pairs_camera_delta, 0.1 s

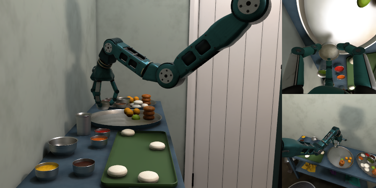R -160 35 1236, -1 99 15, 73 11 -67, 49, tips 0 -32 152, 29 17 152, -28 16 152. Base. Camera 323, 1 -99 -15

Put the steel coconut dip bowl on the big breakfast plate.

position x=+1 y=+32 z=+11 rotation rx=+0.5 ry=-0.3 rz=+0.0 grip=-15 thumb thumb_x=+0 thumb_y=+9 thumb_z=-3 index index_x=-11 index_y=-6 index_z=-4 middle middle_x=+12 middle_y=-6 middle_z=-4 | base forward=+0 left=+0 turn_left=+0.0
